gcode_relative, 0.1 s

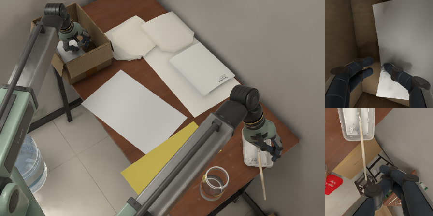R 767 -150 182, 24 -51 -82, 72 -47 50, 0, tips 0 27 140, 12 9 148, -12 10 149. L 580 655 29, 32 9 -94, -95 5 -31, 21, tips 0 20 145, 12 -18 146, -12 -19 146. Camera 168 -281 1155, 38 39 -84, 79 -61 8

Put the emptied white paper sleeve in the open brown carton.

T2 G91 G1 X-0.8 Y-0.2 Z7.7 A0.0 B0.0 C0.0 S23.3
